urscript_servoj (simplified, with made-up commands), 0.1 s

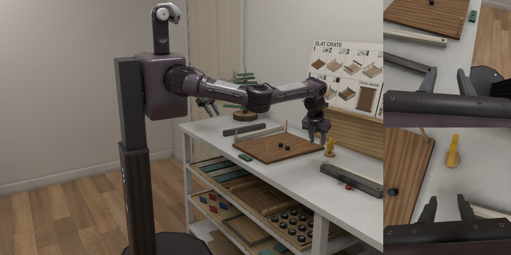R joints 75 46 -70 59 -73 -7 -111, 657 -334 102, 30 17 -94, 49 -87 0, 40. L joints 59 92 -75 127 -40 19 -125, 394 205 134, 21 -68 -71, -95 -30 0, 39. Torso joints 733. Base. Camera -385 -1543 668, 33 89 -30, 93 -36 -4
right: servoj([1.3082, 0.8009, -1.2238, 1.0337, -1.2728, -0.1185, -1.9341])
right: rq_move(162)
left: servoj([1.0281, 1.6081, -1.3166, 2.2195, -0.6966, 0.3290, -2.1811])
left: rq_move(164)
set_torso([0.733])
set_base([0.000, 0.000, 0.0000])

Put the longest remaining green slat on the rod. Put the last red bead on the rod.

right: servoj([1.3077, 0.7990, -1.2248, 1.0301, -1.2711, -0.1181, -1.9361])
set_base([0.000, -0.001, -0.0008])
